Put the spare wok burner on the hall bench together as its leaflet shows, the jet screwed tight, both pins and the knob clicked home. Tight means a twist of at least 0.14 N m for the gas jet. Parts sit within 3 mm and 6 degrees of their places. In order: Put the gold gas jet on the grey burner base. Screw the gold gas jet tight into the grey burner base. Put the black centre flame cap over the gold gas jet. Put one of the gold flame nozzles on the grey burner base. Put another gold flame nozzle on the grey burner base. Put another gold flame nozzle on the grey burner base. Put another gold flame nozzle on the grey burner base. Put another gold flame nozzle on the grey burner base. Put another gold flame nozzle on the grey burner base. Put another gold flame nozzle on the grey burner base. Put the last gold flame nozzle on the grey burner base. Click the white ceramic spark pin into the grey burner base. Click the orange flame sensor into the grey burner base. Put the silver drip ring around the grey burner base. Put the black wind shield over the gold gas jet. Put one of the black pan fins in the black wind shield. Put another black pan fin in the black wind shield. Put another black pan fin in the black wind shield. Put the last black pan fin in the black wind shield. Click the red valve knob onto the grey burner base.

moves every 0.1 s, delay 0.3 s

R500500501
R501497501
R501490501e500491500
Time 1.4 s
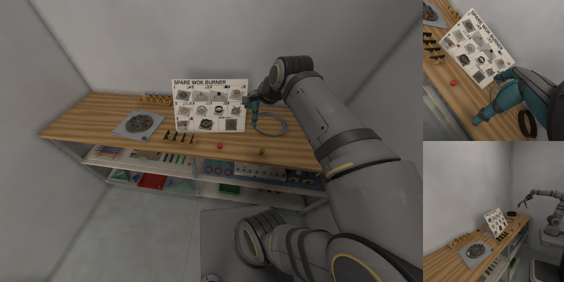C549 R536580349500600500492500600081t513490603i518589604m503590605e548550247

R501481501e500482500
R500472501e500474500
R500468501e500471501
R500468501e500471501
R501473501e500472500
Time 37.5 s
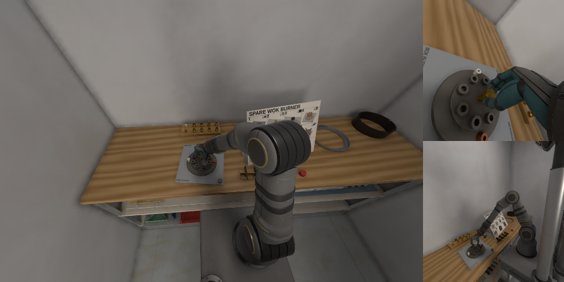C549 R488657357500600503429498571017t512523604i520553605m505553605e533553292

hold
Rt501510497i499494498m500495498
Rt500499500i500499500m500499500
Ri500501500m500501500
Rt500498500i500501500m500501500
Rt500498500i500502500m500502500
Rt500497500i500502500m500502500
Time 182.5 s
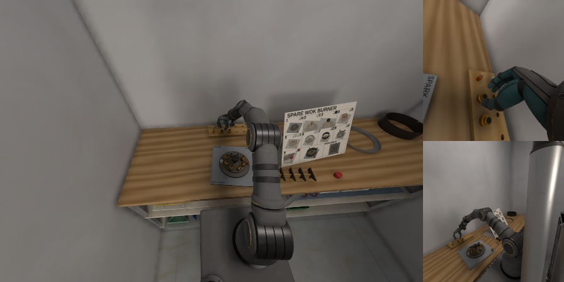C549 R519656410500600499425500566026t513520605i520558605m505558606e541582322

hold
hold
R500502501t500499500i500502500m500501500
R500505501
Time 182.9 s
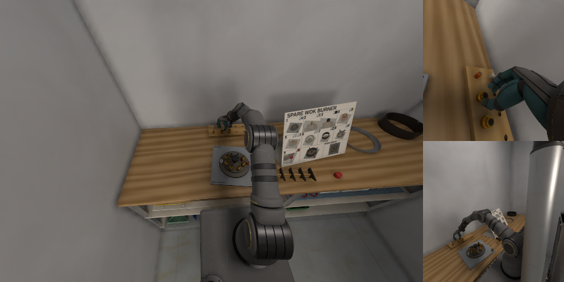C549 R519659412500600500428500569026t513520605i520558605m505558606e540584323

R500515501
R500523500
R500521500
R500513500
hold
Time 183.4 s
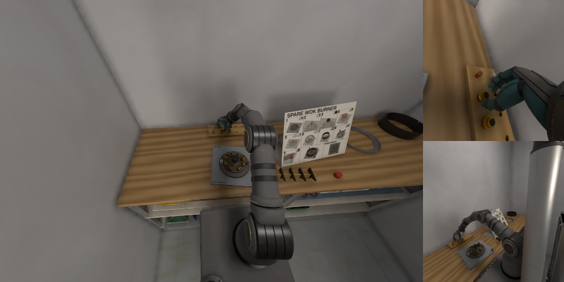C549 R519661412500600500428500569028t513520605i520559605m505559606e540585324

R501501500
Rm500501500
Rm500501499
Rt500507500i500495500m500494500
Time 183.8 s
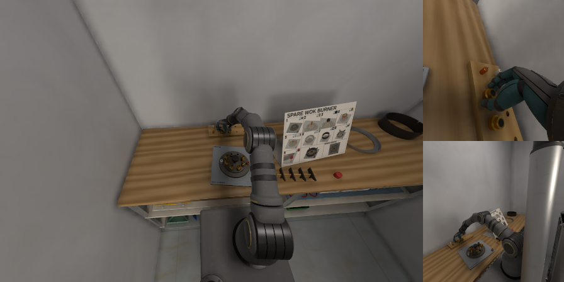C549 R519666412500600500428500569028t513519605i520560605m505559606e541587325

Rt500506500m500495500
Rt500506500i500495500m500495500
Rt500507499i500495500m500494500
Rt500502499i500498500
Rt500505498m500499499
Rt500511497i500496499m500498498
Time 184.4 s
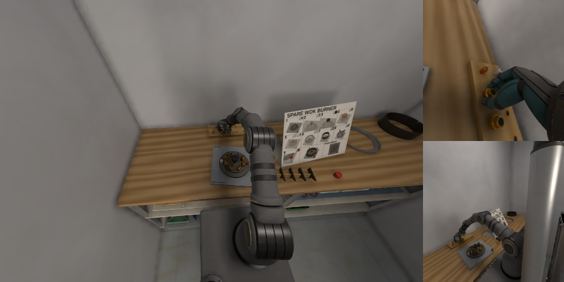C549 R519666412500600500428500569020t513523605i520555606m505554605e540587325

Rt501517495i499494498m500496497
R500492499500499500500t501518495i499492497m499493497
R501477498500496500500
R506464488500492500500t502516495
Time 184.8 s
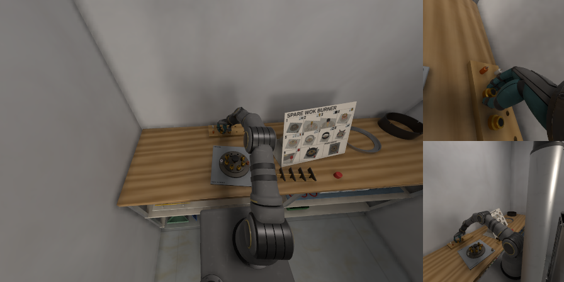C549 R519666412500600500428500569017t513524605i520554606m506553605e541587325

R513460469500488500500
R521467451500484500500
R526478438500481500500
R529488432499480500500
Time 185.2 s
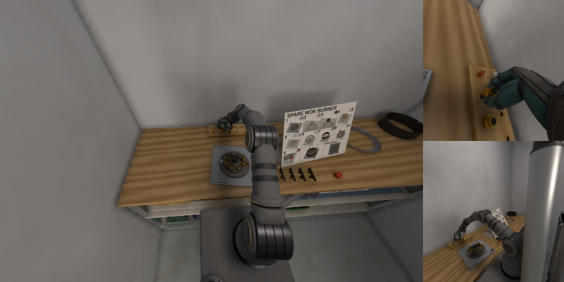C549 R520659410500600500424500565016t513526604i520554605m505553605e541584323

R530495429499479500500
R530498429499480500500e514471467
R529500430499481501500e510474468
R525506439499485501500
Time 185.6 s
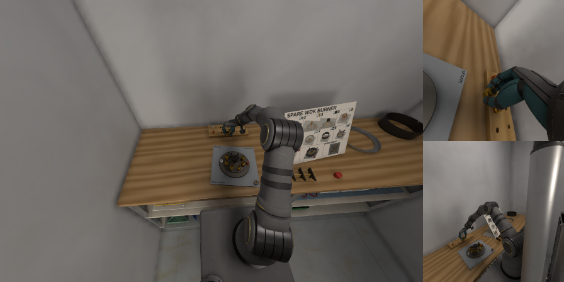C549 R528652391500600501413500549016t513526604i520554605m505553605e548570313

R519514454499489501500
R512517471499493500500
R506513485499496500500
hold
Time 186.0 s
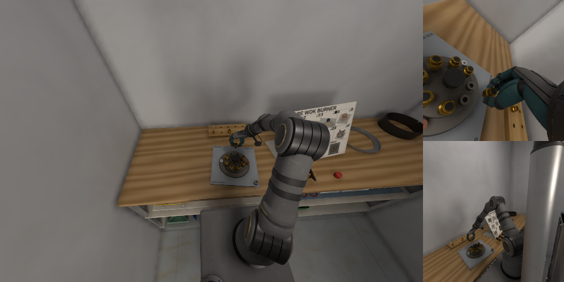C549 R537653370500600501405500531016t513526604i520554605m505553605e552561303

hold
hold
hold
R502500501
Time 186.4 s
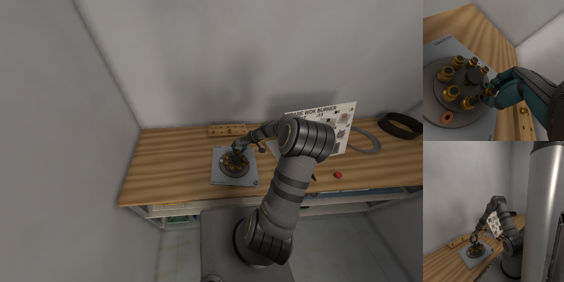C549 R539657365500600500404500527016t513526604i520554605m505553605e553560302

R503501501499500501500
R503502500i498491497
R502503500500500501500
R501505500
R500508500
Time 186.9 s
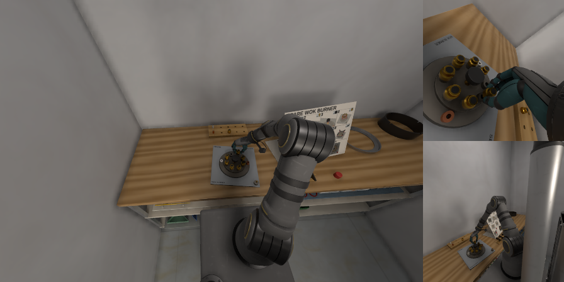C549 R539657365499600500404499527016t513526604i520554605m505553605e554561302

R500510500
R500510500
hold
R501503500
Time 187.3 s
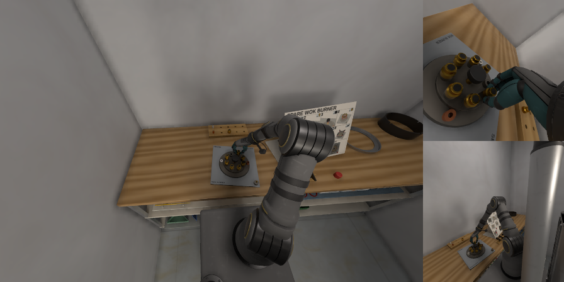C549 R540659365499600500404499527016t513526604i520554605m504553605e554561303

hold
hold
hold
Rt501507498i499495499m500497499
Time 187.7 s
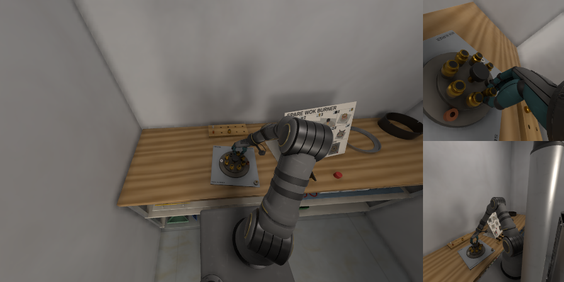C549 R540661365499600500404499527016t513526604i520554605m504553605e555563304

Rt500499500i500499500m500499500
Ri500501500m500501500
Rt500499500i500502500m500502500
Rt500498500i500502500m500502500
Rt500497500i500502500m500503500
Ri500502500
Rt500498500
Ri500499500
Ri500499500m501500500
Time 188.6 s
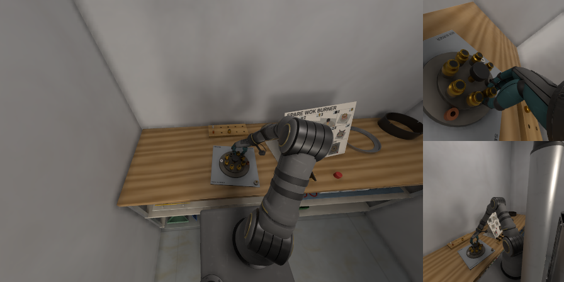C549 R540661365499600500404499527022t513523605i520558606m504556605e555563304

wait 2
R499494503500501500500
R498482508500503500500
R496476522500507500500
R494479539500512500500
R491488555500516500500m500501500
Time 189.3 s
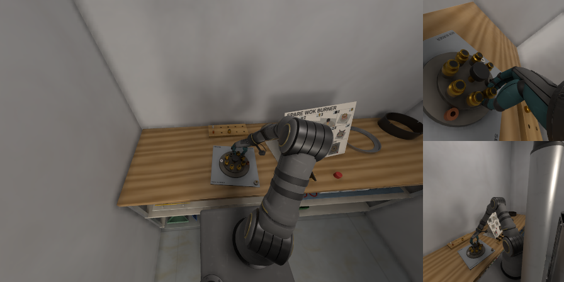C549 R540661365499600500404499527025t513521605i520558606m505558605e555563304

R489495564500519500500
R488498567500520500500
R488499568501521499500
R489500568501521499500
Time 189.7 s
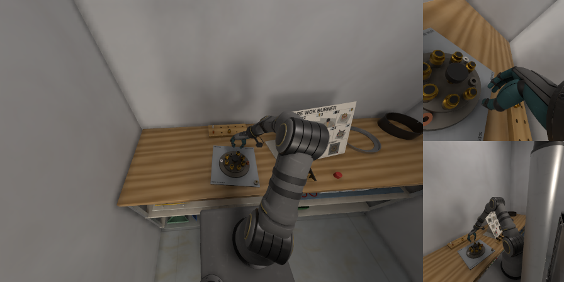C549 R538655375499600500407499537025t513521605i520558606m505558605e553563305

R489502566501519499500
R490507556501515500500
R492515541501511500500
R495517525501507500500
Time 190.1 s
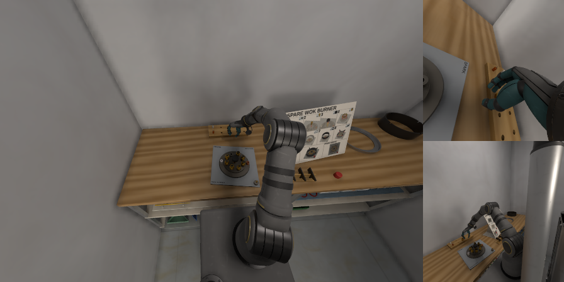C549 R534654396500600499418500557025t513521605i520558606m505559605e549572315

hold
R500506505
hold
hold
